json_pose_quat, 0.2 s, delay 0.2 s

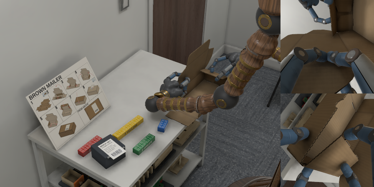R 556 -144 80, 35 59 -73, 87 8 48, 100, tips 0 -62 178, 58 0 178, 0 58 178, -58 0 178. L 627 68 132, 17 -98 -4, -61 -8 -79, 5, tips 0 10 177, 11 0 174, 0 -14 176, -12 -1 176. Base. Camera -609 1475 1445, 60 -53 -60, -67 -75 -1
{"right": {"position": [0.556, -0.144, 0.080], "rotation": [0.046, -0.573, -0.732, -0.367], "gripper": 0.100, "thumb": [0.000, -0.062, 0.178], "index": [0.058, 0.000, 0.178], "middle": [0.000, 0.058, 0.178], "ring": [-0.058, 0.000, 0.178]}, "left": {"position": [0.627, 0.068, 0.132], "rotation": [0.167, 0.290, -0.659, 0.673], "gripper": 0.005, "thumb": [0.000, 0.010, 0.177], "index": [0.011, 0.000, 0.174], "middle": [0.000, -0.014, 0.176], "ring": [-0.012, -0.001, 0.176]}, "base": [0.000, 0.000, 0.000]}

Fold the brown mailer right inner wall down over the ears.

{"right": {"position": [0.560, -0.136, 0.069], "rotation": [0.028, -0.600, -0.769, -0.219], "gripper": 0.078, "thumb": [0.000, -0.055, 0.177], "index": [0.052, 0.000, 0.177], "middle": [0.000, 0.053, 0.177], "ring": [-0.051, 0.000, 0.177]}, "left": {"position": [0.629, 0.066, 0.130], "rotation": [0.167, 0.287, -0.663, 0.671], "gripper": 0.000, "thumb": [0.000, 0.002, 0.172], "index": [0.004, 0.000, 0.170], "middle": [0.006, -0.009, 0.173], "ring": [-0.006, 0.007, 0.172]}}
